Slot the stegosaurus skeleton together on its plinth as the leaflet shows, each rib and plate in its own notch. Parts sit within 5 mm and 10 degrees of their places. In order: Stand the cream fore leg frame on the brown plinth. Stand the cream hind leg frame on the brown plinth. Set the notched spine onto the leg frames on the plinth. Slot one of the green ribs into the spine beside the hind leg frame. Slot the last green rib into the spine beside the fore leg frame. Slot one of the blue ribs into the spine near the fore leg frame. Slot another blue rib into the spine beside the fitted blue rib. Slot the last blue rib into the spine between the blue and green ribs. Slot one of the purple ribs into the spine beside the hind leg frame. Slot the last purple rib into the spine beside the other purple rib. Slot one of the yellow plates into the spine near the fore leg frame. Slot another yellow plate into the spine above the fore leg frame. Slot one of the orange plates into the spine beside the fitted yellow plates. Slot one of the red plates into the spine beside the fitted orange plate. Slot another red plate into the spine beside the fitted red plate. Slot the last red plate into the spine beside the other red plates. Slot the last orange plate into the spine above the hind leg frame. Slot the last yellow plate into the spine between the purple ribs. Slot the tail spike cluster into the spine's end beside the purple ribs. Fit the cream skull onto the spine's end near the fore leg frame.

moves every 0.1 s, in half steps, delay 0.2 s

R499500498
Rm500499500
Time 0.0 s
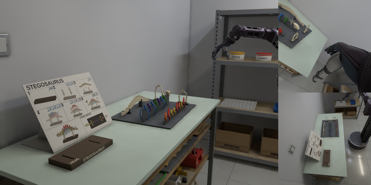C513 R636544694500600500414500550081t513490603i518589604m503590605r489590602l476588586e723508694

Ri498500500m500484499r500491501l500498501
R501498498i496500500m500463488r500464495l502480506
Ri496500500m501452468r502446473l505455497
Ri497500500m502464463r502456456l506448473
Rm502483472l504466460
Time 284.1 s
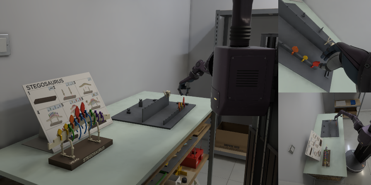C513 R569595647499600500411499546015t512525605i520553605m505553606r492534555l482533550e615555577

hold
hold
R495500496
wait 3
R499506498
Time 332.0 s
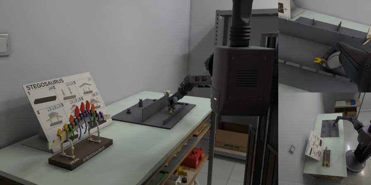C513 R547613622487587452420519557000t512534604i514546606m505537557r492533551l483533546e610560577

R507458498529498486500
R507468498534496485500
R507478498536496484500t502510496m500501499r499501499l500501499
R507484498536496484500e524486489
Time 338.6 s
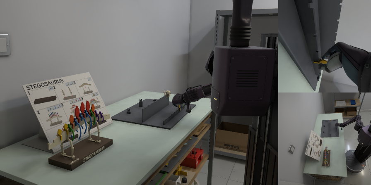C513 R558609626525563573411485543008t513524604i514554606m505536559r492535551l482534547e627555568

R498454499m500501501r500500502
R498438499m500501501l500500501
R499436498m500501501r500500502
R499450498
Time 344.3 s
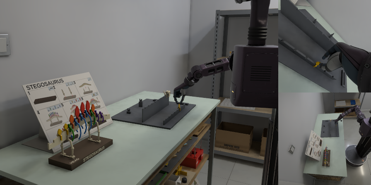C513 R558601627500600500412500547007t512526604i513553606m505536562r492534555l482533550e643537608

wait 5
R501506498500498500500
R502516499500496500500
R501526498
R501528498
R499522498
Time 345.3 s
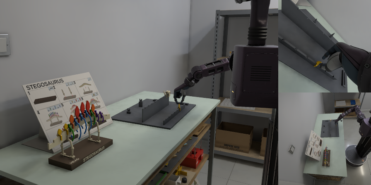C513 R559603627500600500411500546007t512526604i513553606m505536562r492534555l482533550e642537608

R501512498
hold
hold
R498500499
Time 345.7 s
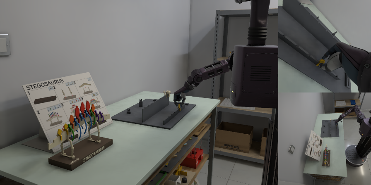C513 R559607627500600500411500545007t512526604i513553606m505536562r492534555l482533550e641537609

Rt500504500i500494500
hold
Rt500504500i500493500
Rt500504500i501493499
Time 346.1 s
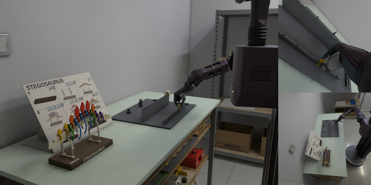C513 R559607627500600500411500546004t512527604i513551606m505536562r492534555l482533550e641537609

Rt500504500i501494499
Rt500504500
Rt501503499i501496499
Rt501507497i501492497m500500498r500500498l500500499
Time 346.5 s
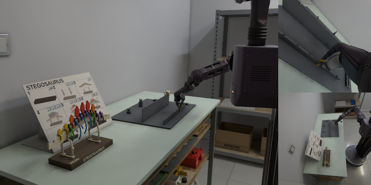C513 R559607627500600500411500545000t512531605i514545606m505536562r492534555l482533550e641537609

Rt501510496i502489495m500500497l501500498
Rr500500498
Rt501511496i502489496m500500497r500500498l501501498
Rm500500497r500500498l501500498
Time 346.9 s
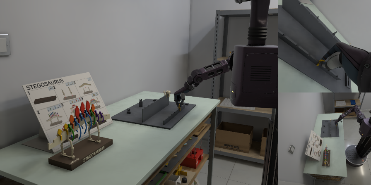C513 R558607627500600500411500545000t513531604i514544605m505536560r492534553l482533549e641537609

R499494498t501510497r500500498l500500498
R499486498m500500497r500500498l500500498
R499468496
R493452489m500500497r500500498l500500498e514502494
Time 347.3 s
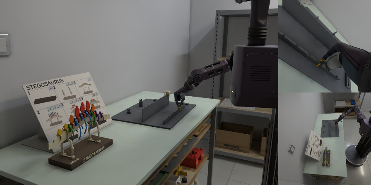C513 R558606627500600500411500545000t512532604i514544606m505536557r492534551l482533546e641537609

R472446468
R449448447
R430454428m500501499r500501498l500501499
R420460419498500499500
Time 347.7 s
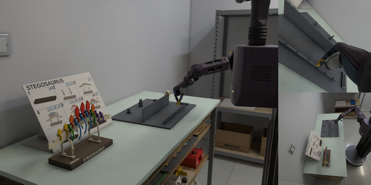C513 R555598623500600500411500546000t512532604i514544605m505536554r492534549l482533544e642538608

R417466416
R417468414
R417470414
R417472414
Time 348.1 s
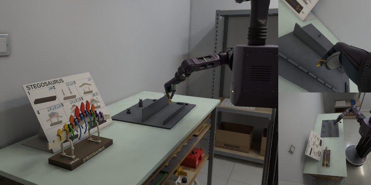C513 R538589606500600499411501546000t512532604i514544605m505537553r492535548l482534543e623534614

R417474414498502499500t502510496r499501499l500501499
R418474412e378472490
R418474412e375468479
R417474414e382466470
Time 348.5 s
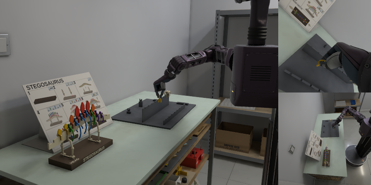C513 R522584589501600498411502547000t512532604i514544606m505537553r491536547l482535543e600530615

R418476412500500500500e384470461
R418478412e388462449
R419478410498500499500e390450435
R420478413e401448428
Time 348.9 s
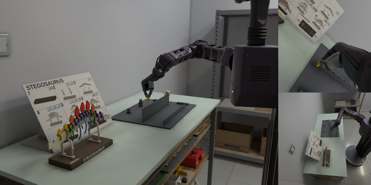C513 R508580574501600498412502547000t512532604i514544606m505537553r491536547l482535543e582525610

R419478415e409450420
R417478414500500500500e414464413
R418478412
R418480412
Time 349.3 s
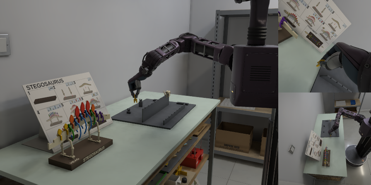C513 R491576558502600498412503547000t512532604i514544606m505537553r491536547l482535543e561515596

R418482412
R418484412500502500500
R419486410e445512393
R422490413e451518387
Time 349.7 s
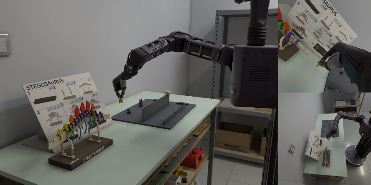C513 R473572539503600498412504547000t512532604i514544606m505537553r491536547l482535543e543514573

R426494421499500502500e459526387
R437502433
R454512451t503510497
R470522468499500502500e488542444
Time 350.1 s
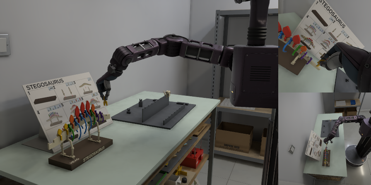C513 R460571525504600497412505548000t512532604i514544606m505537553r491536547l482535543e536517556

R488524486e492538477
R497520497e495528494
R499512502e501516504
R500506500e499514502
